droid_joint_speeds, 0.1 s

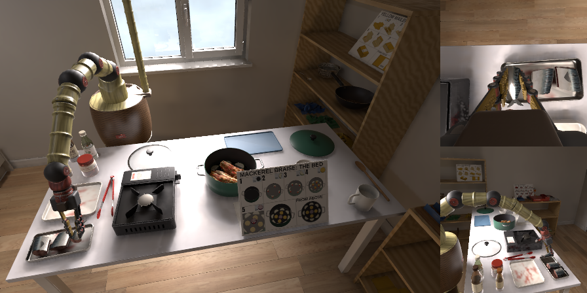R joints 7 58 21 46 5 34 -12, 912 -96 87, 36 0 -93, 1 -100 0, 27. Torso joints 241. Base. Camera 1598 398 1022, -76 14 -63, 19 98 -1

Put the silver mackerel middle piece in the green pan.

[-0.16, -0.39, 0.09, 0.29, -0.07, 0.00, 0.10, 0.81, 0.000, 0.000, 0.000, 0.00]
